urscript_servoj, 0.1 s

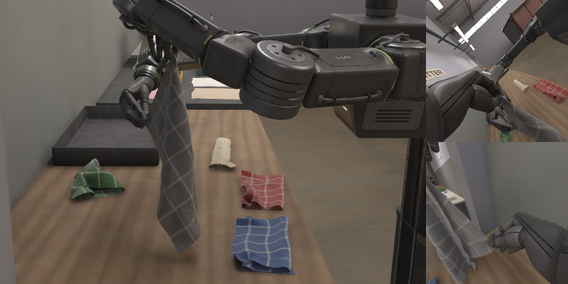R joints 79 41 -81 92 113 -40 21, 550 -21 259, -34 64 -69, 87 50 3, 0, tips 12 36 105, 20 42 105, 4 40 106, -11 38 102, -23 40 92. L joints 91 42 -70 87 140 -72 -55, 489 62 407, -9 -43 -90, 19 88 -44, 0, tips 12 -41 101, 19 -47 105, 4 -45 104, -10 -43 102, -24 -45 92. Torso joints 809. Base. Camera 445 1259 570, -4 -96 -27, -100 3 1
servoj([1.3779, 0.7222, -1.4158, 1.5983, 1.9719, -0.7047, 0.3592]) # right
rq_move(255) # right
set_thumb([0.012, 0.036, 0.105]) # right
set_index([0.020, 0.042, 0.105]) # right
set_middle([0.004, 0.040, 0.106]) # right
set_ring([-0.011, 0.038, 0.102]) # right
set_little([-0.023, 0.040, 0.092]) # right
servoj([1.5804, 0.7261, -1.2140, 1.5172, 2.4498, -1.2648, -0.9619]) # left
rq_move(255) # left
set_thumb([0.012, -0.041, 0.101]) # left
set_index([0.019, -0.047, 0.105]) # left
set_middle([0.004, -0.045, 0.104]) # left
set_ring([-0.010, -0.043, 0.102]) # left
set_little([-0.024, -0.045, 0.092]) # left
set_torso([0.809])
set_base([0.000, 0.000, 0.0000])

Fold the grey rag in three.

servoj([1.4959, 0.7979, -1.5153, 1.7309, 1.7700, -0.6522, 0.5604]) # right
set_thumb([0.015, 0.061, 0.095]) # right
set_index([0.016, 0.028, 0.100]) # right
set_middle([0.004, 0.033, 0.103]) # right
servoj([1.5826, 0.7537, -1.2247, 1.5383, 2.4341, -1.2670, -0.9501]) # left
set_thumb([0.015, -0.051, 0.096]) # left
set_index([0.017, -0.038, 0.101]) # left
set_middle([0.004, -0.042, 0.103]) # left
set_ring([-0.010, -0.044, 0.102]) # left
